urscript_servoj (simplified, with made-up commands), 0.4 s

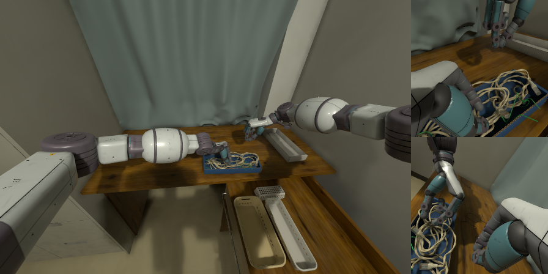R joints 111 40 -120 57 -14 57 89, 859 -264 251, 5 25 -97, 23 94 26, 0, tips 21 49 153, 26 65 155, 8 54 85. L joints 95 27 -99 92 52 -35 78, 750 -136 173, -12 -46 -88, -97 25 0, 6, tips 21 -39 154, 24 -76 155, 8 -54 93. Torso joints 521. Base. Head 0 36. Camera 173 0 751, 81 0 -58, 0 -100 0
right: servoj([1.9356, 0.6961, -2.0869, 0.9949, -0.2527, 1.0013, 1.5523])
right: rq_move(255)
right: set_thumb([0.021, 0.049, 0.153])
right: set_index([0.026, 0.065, 0.155])
right: set_middle([0.008, 0.054, 0.085])
left: servoj([1.6559, 0.4629, -1.7325, 1.6012, 0.9162, -0.6150, 1.3646])
left: rq_move(243)
left: set_thumb([0.021, -0.039, 0.154])
left: set_index([0.024, -0.076, 0.155])
left: set_middle([0.008, -0.054, 0.093])
set_torso([0.521])
set_base([0.000, 0.000, 0.0000])
set_head([0.0017, 0.6205])

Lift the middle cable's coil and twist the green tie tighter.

right: set_thumb([0.021, 0.051, 0.152])
right: set_index([0.026, 0.063, 0.154])
right: set_middle([0.008, 0.054, 0.086])
left: servoj([1.6542, 0.4556, -1.7456, 1.5927, 0.9039, -0.6039, 1.3791])
left: rq_move(244)
left: set_thumb([0.021, -0.040, 0.154])
left: set_index([0.023, -0.076, 0.155])
left: set_middle([0.008, -0.054, 0.094])
set_base([0.000, 0.000, 0.0003])
